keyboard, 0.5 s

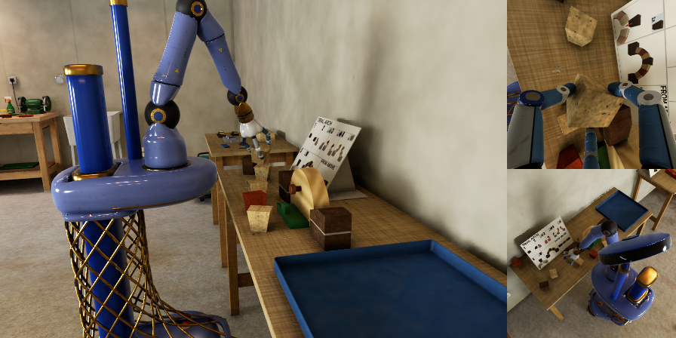R 18 286 1442, 31 88 35, 87 -12 -48, 57, tips 0 -34 146, 31 18 145, -35 19 146. Base. Camera 453, -1 24 97, 100 3 0

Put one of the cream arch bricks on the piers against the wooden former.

> d42 r33 s84 i6 e9 j6 x15
